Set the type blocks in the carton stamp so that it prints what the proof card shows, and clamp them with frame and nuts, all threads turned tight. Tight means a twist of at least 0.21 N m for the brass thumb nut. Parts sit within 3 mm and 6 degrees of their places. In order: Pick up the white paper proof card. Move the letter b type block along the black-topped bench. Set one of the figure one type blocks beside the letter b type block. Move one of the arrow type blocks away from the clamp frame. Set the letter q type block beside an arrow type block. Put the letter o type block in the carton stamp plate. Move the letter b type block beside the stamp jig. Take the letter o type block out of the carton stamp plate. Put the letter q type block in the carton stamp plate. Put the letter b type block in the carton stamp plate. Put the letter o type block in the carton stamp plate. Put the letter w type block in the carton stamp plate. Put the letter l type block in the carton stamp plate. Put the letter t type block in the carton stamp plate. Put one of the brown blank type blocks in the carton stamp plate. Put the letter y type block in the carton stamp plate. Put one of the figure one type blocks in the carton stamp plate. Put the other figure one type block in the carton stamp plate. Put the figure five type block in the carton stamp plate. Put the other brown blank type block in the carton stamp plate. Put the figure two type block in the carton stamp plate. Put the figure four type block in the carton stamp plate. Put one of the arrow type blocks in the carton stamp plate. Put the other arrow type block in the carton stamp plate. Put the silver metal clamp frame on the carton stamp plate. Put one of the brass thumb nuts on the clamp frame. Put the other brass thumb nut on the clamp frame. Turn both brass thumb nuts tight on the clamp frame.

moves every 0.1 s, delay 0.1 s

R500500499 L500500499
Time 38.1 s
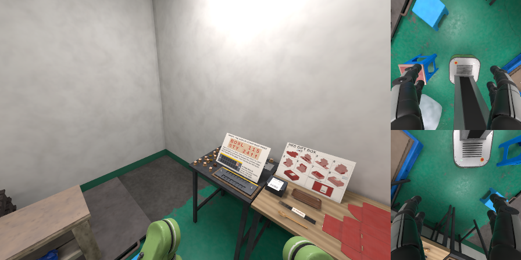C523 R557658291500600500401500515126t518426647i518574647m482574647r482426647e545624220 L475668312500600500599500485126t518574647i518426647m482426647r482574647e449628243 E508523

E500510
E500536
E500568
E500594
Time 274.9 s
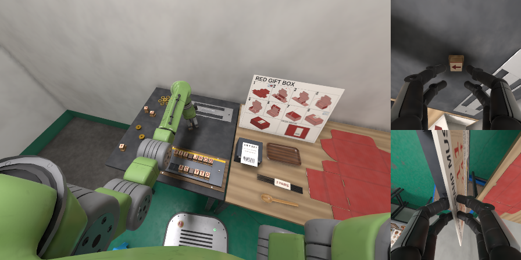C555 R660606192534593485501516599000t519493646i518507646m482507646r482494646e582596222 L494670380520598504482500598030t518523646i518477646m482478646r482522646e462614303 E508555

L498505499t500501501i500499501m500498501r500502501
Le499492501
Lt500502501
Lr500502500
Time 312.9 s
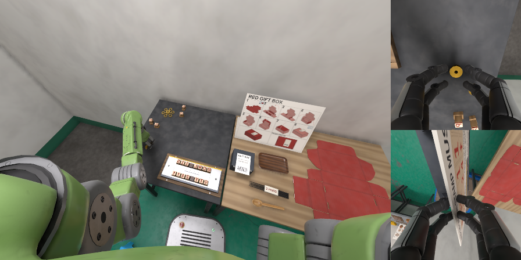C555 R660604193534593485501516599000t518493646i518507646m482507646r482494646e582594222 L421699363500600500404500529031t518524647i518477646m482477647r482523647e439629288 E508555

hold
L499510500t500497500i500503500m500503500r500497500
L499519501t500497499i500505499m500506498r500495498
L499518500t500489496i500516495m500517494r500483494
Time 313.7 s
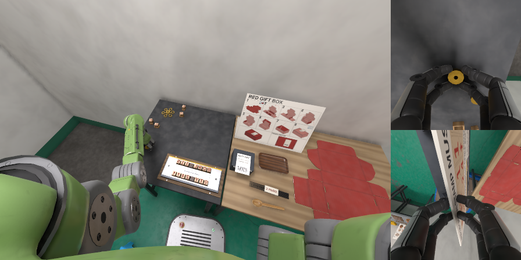C555 R660604192534593485501516599000t518493646i518507646m482507646r482494646e582594222 L421707363500600500404500529016t518518645i518485644m482486644r482514644e439630289 E508555

Li500492503r500508503
Lt500498500i500500501m500502500r500499500
Lt500495500i500505500m500506500r500495500
hold
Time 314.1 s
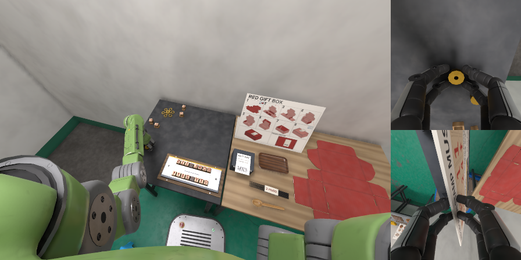C555 R660604193534593485501516599000t518493646i518507646m482507646r482494646e582594222 L421707363500600500404500529021t518518646i518481647m482482647r482519647e439630289 E508555

Lt500496500i500506500m500505500r500495500
Li500503499m500503499r500497499
Lt500491497i500513495m500513495r500487495
Lt500485494i500520491m500521490r500479491
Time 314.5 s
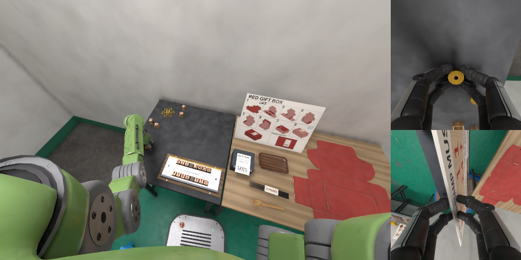C555 R660604192534593485501516599000t518493646i518507646m482507646r482494646e582594222 L421707363500600500404500529011t518514647i518487646m482487647r482513646e439630289 E508555

Li500519491r500481491
L499499499i500515493m500515493r500485493
L499495499t499493497i500512495m500511495r500488495
L499488499t499494498i500509497m500508497r500491497
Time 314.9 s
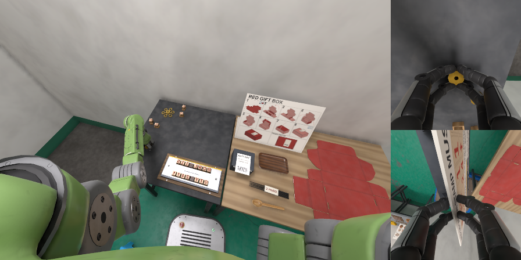C555 R660604192534593485501516599000t518493646i518507646m482507646r482494646e582594222 L421707363500600500404500529000t519508645i518492644m482494644r482508645e439630289 E508555

L500473499t499496499i500507498m500507498r500492498
L505463497t499496499i500506498m500505498r500493498
L524468490t499497499i500506498m500504498r500494498
L545480482i500504499m500503499r500496498
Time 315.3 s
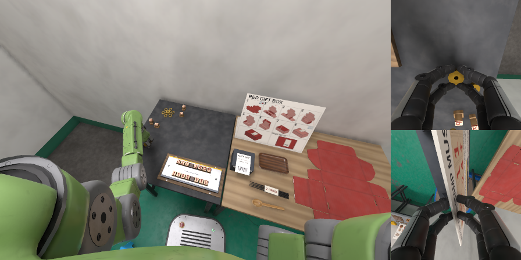C555 R660604192534593485501516599000t518493646i518507646m482507646r482494646e582594222 L422697362500600501404500529002t519509646i518491645m482493645r482509646e440629287 E508555

L556491477t499498499i500503499m500502499r500497499
L560497476t500499500i500502500m500501500r500498500
L560500475i500501500m500500499r500499500
L558500474t499500500m500499500
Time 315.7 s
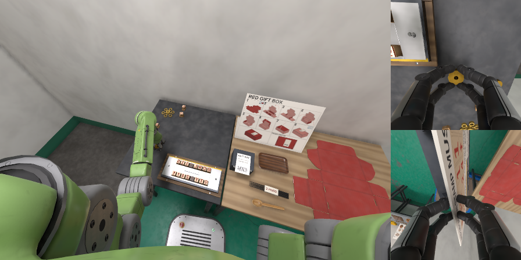C555 R660604193534593485501516599000t518493646i518507646m482507646r482494646e581594222 L448691352499600501404499529003t519510646i518490646m482491646r482509646e449631273 E508555

L557500471i500501500r500500499
L556500469i500500499
L556500468r500501500
L556500467m500499501
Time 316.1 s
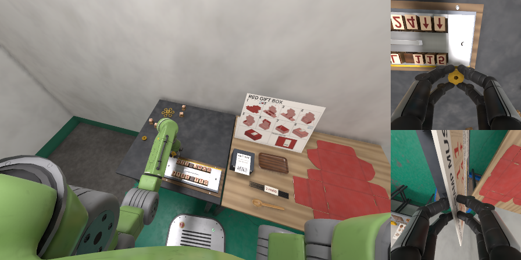C555 R660604193534593485501516599000t518493646i518507646m482507646r482494646e581594222 L473691340499600501404499529004t519510646i518490646m482491646r482510646e453631264 E508555

L556500467i500500501
L556500467t500501500i500500501e507501493
L556499468e508500497
L555500468e511498500
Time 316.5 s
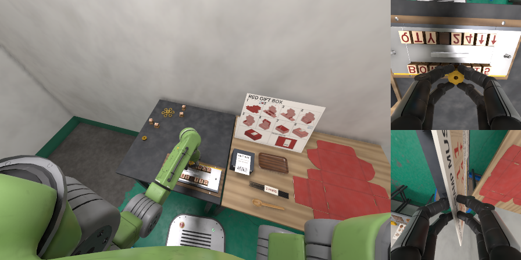C555 R660604193534593485501516599000t518493646i518507646m482507646r482494646e581594222 L497690325499600501404499529005t519510646i518490646m482490646r482510646e456631260 E508555

L554502468e514497502
L551506469e516499504
L540509476
L526509484
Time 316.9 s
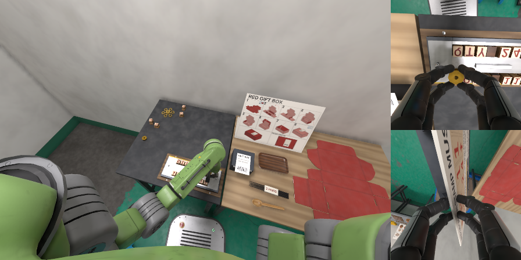C555 R660604193534593485501516599000t518493646i518507646m482507646r482494646e581594222 L520692312499600501404499529005t519511646i518489647m482490646r482510646e462630261 E508555

L513506492
L503502497
hold
hold
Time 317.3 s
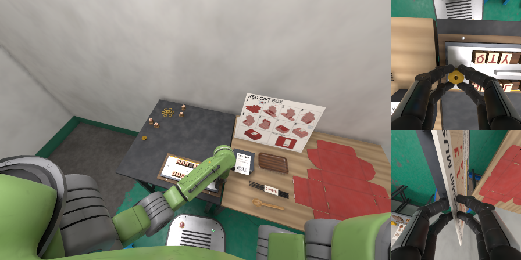C555 R659604193534593485501516599000t518493646i518507646m482507646r482494646e581594222 L525694309500600501404500529005t519511646i518489647m482490646r482510646e463630262 E508555

hold
hold
L500502500
L500505500
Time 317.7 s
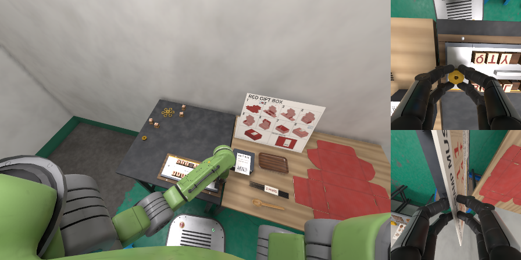C555 R660604193534593485501516599000t518493646i518507646m482507646r482494646e581594222 L525695309500600500404500529005t519511646i518489647m482490646r482510646e464630262 E508555

L499505500
L499503500
L498502500
hold
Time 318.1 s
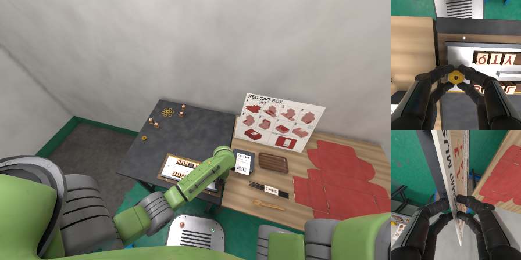C555 R659604193534593485501516599000t518493646i518507646m482507646r482494646e581594222 L525697309500600500404500529005t519511646i518489647m482490646r482510646e464631262 E508555

L498501500
L499502500
L499502500
hold
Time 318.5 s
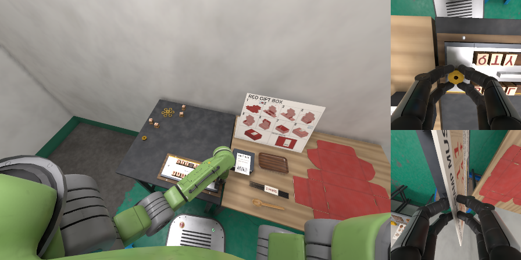C555 R660604193534593485501516599000t518493646i518507646m482507646r482494646e581594222 L525698309500600500404500529005t519511646i518489647m482490646r482510646e464631262 E508555

hold
hold
L499500499
L499502499
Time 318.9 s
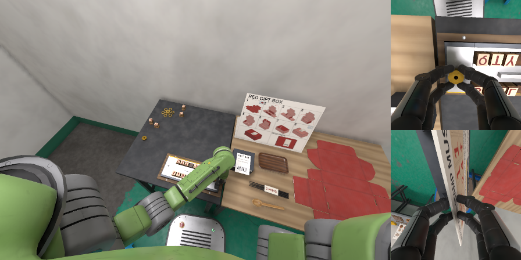C555 R660604193534593485501516599000t518493646i518507646m482507646r482494646e581594222 L525698309500600500404500529005t519511646i518489647m482490646r482510646e464631262 E508555

L499502500
L498501500500504500500
L498500500500524500500
L498500500500546500500
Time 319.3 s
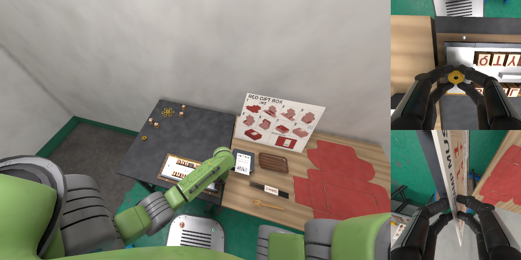C555 R660604193534593485501516599000t518493646i518507646m482507646r482494646e581594222 L525699309500600500407500536006t519511646i518489647m482490646r482510646e464632262 E508555

L499500499500556500500
L499500499500553500500
L498500500500533500500
Rt501525484i499465477m499465476r499537471 L498500500500512500500
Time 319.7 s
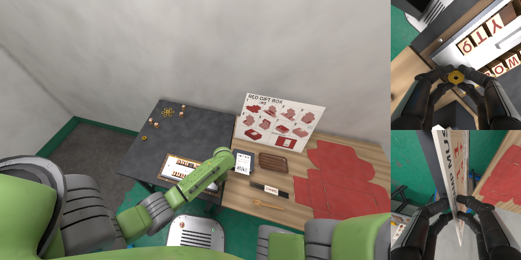C555 R659604193534593485501516599000t518493646i518507646m482507646r482494646e581594222 L525699309500600500451500587006t519511646i518489647m482490646r482511646e464633262 E508555

hold
hold
hold
Lt499502500i500498499m500497500r500503500
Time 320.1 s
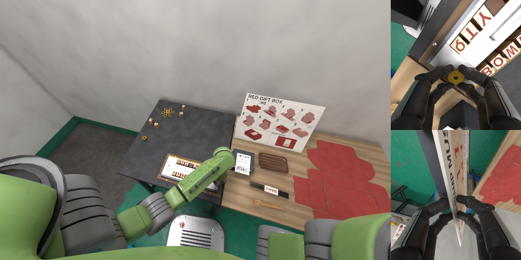C555 R659604193534593485501516599000t519493646i518507646m482507646r482494646e581594222 L525699309500600500461500592006t519511646i518489647m482490646r482511646e464633262 E508555

Lt499507500i500494499m500492500r500507500
Lt500510500i500491500m500490500r500510500
Li500491501m500490501r500509501
Lm500493500
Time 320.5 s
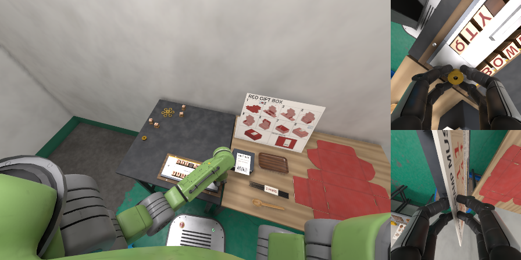C555 R659604193534593485501516599000t519493646i518507646m482507646r482494646e581594222 L525699309500600500461500592016t518517646i518485646m482485646r482516646e464633262 E508555

Lm500497500
Li500499500r500501500
L499498500
L499491500
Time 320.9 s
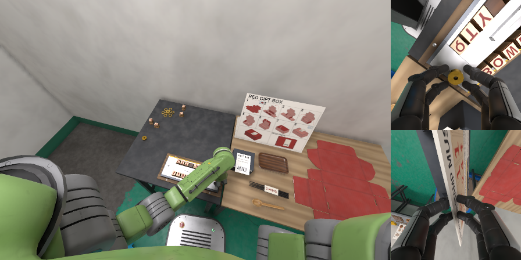C555 R660604193534593485501516599000t519493646i518507646m482507646r482494646e581594222 L525699309500600500461500592026t519521646i518479647m482479646r482521647e464633262 E508555

L497484501
L486481507
L472482515
L459488524
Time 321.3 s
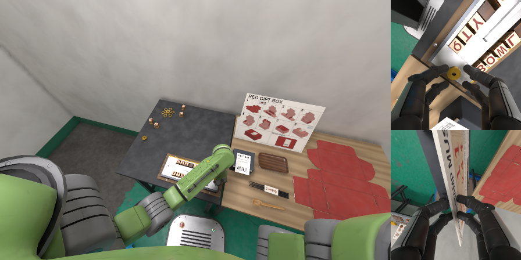C555 R659604193534593485501516599000t519493646i518507646m482507646r482494646e581594222 L521692312500600500461500592026t519521646i518479647m482479646r482521647e461631261 E508555

L450496530
L446501532500499500500
L445501532
L445501532
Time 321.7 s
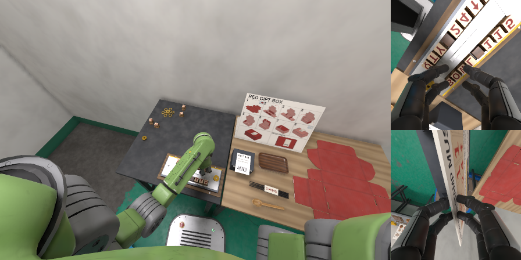C555 R660604193534593485501516599000t519493646i518507646m482507646r482494646e581594222 L503690323501600500460501592026t519521646i518479647m482479646r482521647e457632261 E508555

L446500532
L446500533
L445500533
Re500498500 L445501532501499501500e494503520
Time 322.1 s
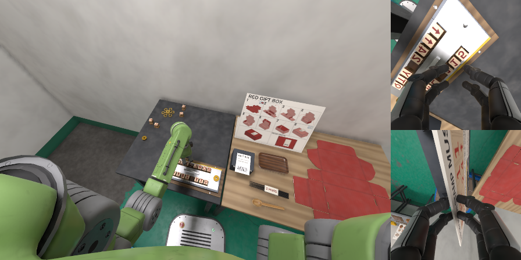C555 R660604193534593485501516599000t519493646i518507646m482507646r482494646e581594222 L477690339501600500460501592026t519521646i518479647m482479646r482521647e453632267 E508555

L445500533
L445500533
L445500532
L445500532
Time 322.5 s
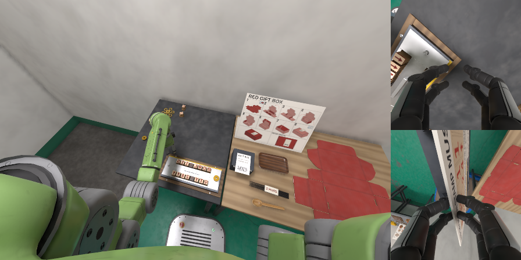C555 R660604193534593485501516599000t519493646i518507646m482507646r482494646e581593222 L457690352501600500459501591026t519521646i518479647m482479646r482521647e450632276 E508555

L445500533
L445500533501499501500
L445501533
L449507530
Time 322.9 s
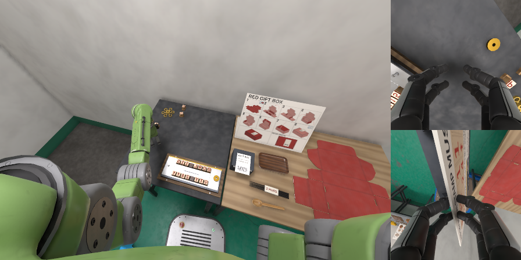C555 R660604193534593485501516599000t519493646i518507646m482507646r482494646e581593222 L430691368501600499459501591026t519521646i518479647m482479646r482521647e440625295 E508555

L454514527
L467518519
L481518512
L492512505
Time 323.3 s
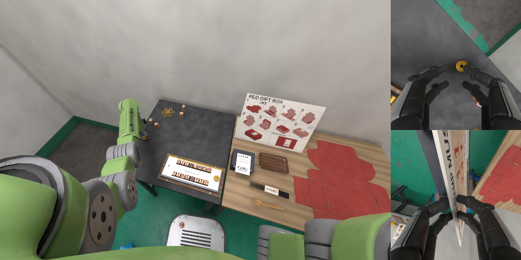C555 R660604192534593485501516599000t519493646i518507646m482507646r482494646e582593221 L415696378501600499459501591026t519521646i518479647m482479646r482521647e434619305 E508555

L497503501
hold
hold
hold
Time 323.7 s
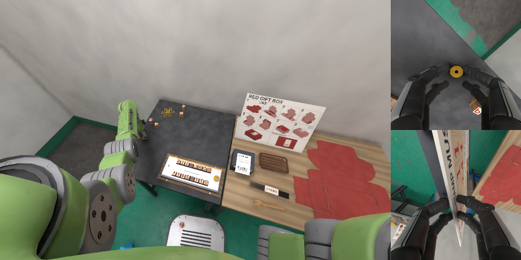C555 R660604192534593485501516599000t519493646i518507646m482507646r482494646e582594222 L412699379500600500459500591026t519521646i518479647m482479646r482521647e432618307 E508555

hold
hold
hold
L499509500t500499500i500504499m500503499r500497499
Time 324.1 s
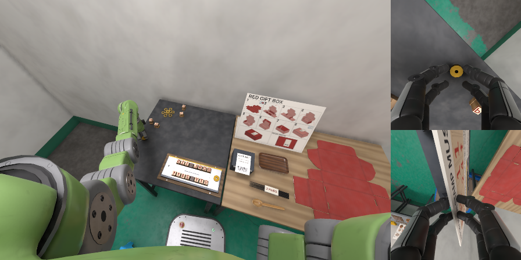C555 R660604192534593485501516599000t519493646i518507646m482507646r482494646e582594222 L413699379500600500459500591026t519521646i518479647m482479646r482521647e432618307 E508555

L499518500t500495499i500509498m500508498r500491498
L499518500t500499500i500503499m500502499r500497499
L499513500i500498501m500499501r500501501
Rt499525484m500465477 Lr500504501
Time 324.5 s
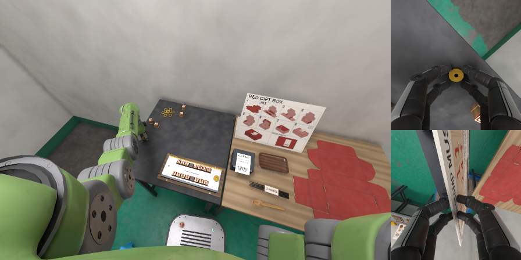C555 R660604192534593485501516599000t519493646i518507646m482507646r482494646e582593222 L412706380500600500459500591018t519518646i518484646m482483645r482516645e431615311 E508555

hold
L499500499
hold
hold
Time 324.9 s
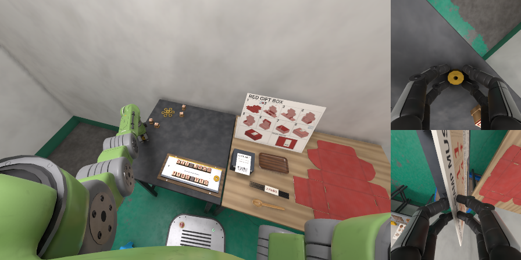C555 R660604192534593485501516599000t518493646i518507646m482507646r482494646e582594222 L413707380500600500459500591023t519520646i518480647m482480647r482520646e431615311 E508555

Lt500498500i500504500m500503500r500497500
Lt500496500i500506500m500505500r500495500
Lm500505500
Lt500496500i500506499m500505500r500495500
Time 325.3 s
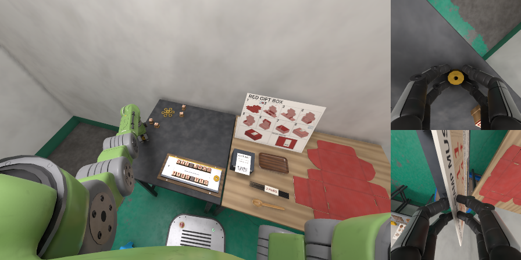C555 R660604192534593485501516599000t518493646i518507646m482507646r482494646e582594222 L413707380500600500459500591017t519517646i518484647m482483647r482517647e431615311 E508555

Lt500496501i500504500m500505500r500495500
Lt500496500
Lt500496498i500507497m500507497r500494497
Lt500487494i500519491m500520491r500481491
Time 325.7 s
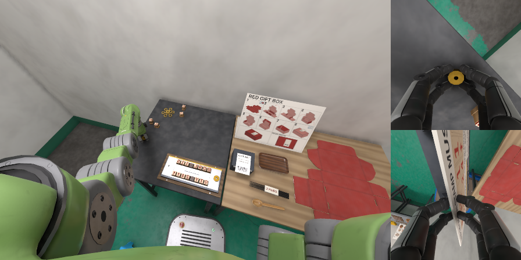C555 R660604192534593485501516599000t518493646i518507646m482507646r482494646e582594222 L413707380500600500459500591010t519513647i518487647m482487647r482513647e431615311 E508555

L499499500t499484493i500523488m500524488r500477489
L499494500t499488495i500519491m500518491r500481491
L499487499t499491496i500515493m500512494r500486494
L500474498t499494497i500512495m500507497r500490496
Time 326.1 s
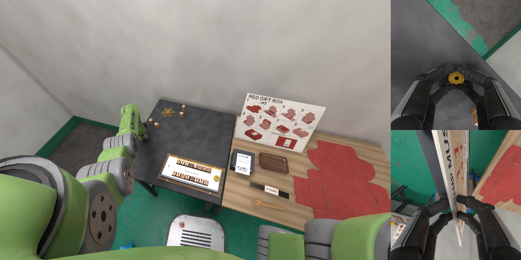C555 R660604192534593485501516599000t518493646i518507646m482507646r482494646e582593221 L413705380500600500459500591000t520508645i518492645m482497643r482506644e432616309 E508555

L504464495t499496499i500509497m500504499r500493498
L521468484t499498499i500507497m500502499r500495498
L538480472t499499500i500505498m500501500r500496499
L548491466t499499500i500503499m500499501r500498500
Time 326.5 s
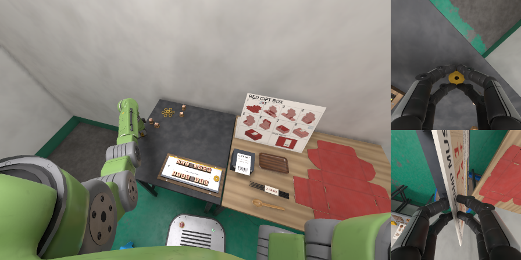C555 R660604192534593485501516599000t518493646i518507646m482507646r482494646e582594221 L419693375500600501459499591002t520509645i518492645m482496644r482507645e438623297 E508555

L552497464t499500500i500502499m500498501r500499500
L552500463i500501500m500497501r500500499
L551500463t499500500i500501500m500497501r500501500e518514464
L549500462i500500499m500496501e515511464
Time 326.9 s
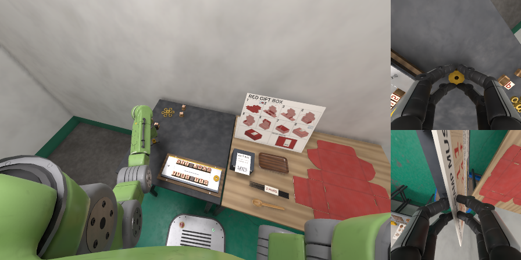C555 R660604193534593485501516599000t518493646i518507646m482507646r482494646e581594222 L441691360499600501458498591003t520510646i518491646m482494645r482508645e447631280 E508555

L545501458t499501501i500500499e511509462
L531503451r500501501
L515506446i500500501m500497501
L506508455r500501500
